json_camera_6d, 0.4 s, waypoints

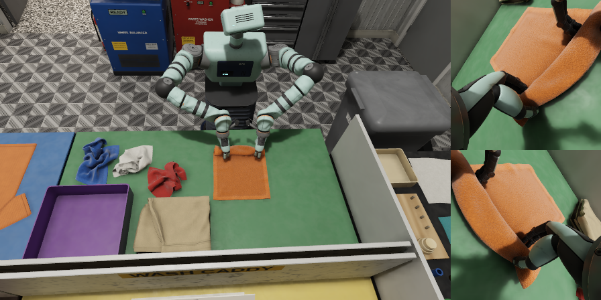R -3 9 1375, -10 35 93, 16 93 -33, 31, tips 13 17 105, 18 62 105, 3 61 105. L 160 5 1388, -3 34 94, 7 -94 34, 31, tips 13 -18 105, 17 -61 105, 4 -61 106. Base. Camera 1953, 5 -58 -81
{"right": {"position": [-0.003, 0.009, 1.375], "rotation": [0.982, -0.122, 0.146, 0.165, 0.930, -0.329], "gripper": 0.031, "thumb": [0.013, 0.017, 0.105], "index": [0.018, 0.062, 0.105], "middle": [0.003, 0.061, 0.105]}, "left": {"position": [0.160, 0.005, 1.388], "rotation": [-0.997, -0.079, -0.007, 0.071, -0.936, 0.343], "gripper": 0.031, "thumb": [0.013, -0.018, 0.105], "index": [0.017, -0.061, 0.105], "middle": [0.004, -0.061, 0.106]}, "base": [0.000, 0.000, 0.000]}

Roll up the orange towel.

{"right": {"position": [-0.003, 0.004, 1.368], "rotation": [0.982, -0.121, 0.146, 0.169, 0.908, -0.383], "gripper": 0.043, "thumb": [0.013, 0.012, 0.105], "index": [0.018, 0.068, 0.105], "middle": [0.003, 0.068, 0.105]}, "left": {"position": [0.160, 0.000, 1.381], "rotation": [-0.997, -0.077, -0.004, 0.069, -0.914, 0.399], "gripper": 0.043, "thumb": [0.012, -0.011, 0.105], "index": [0.018, -0.068, 0.105], "middle": [0.004, -0.067, 0.106]}, "base": [0.000, 0.000, 0.000]}
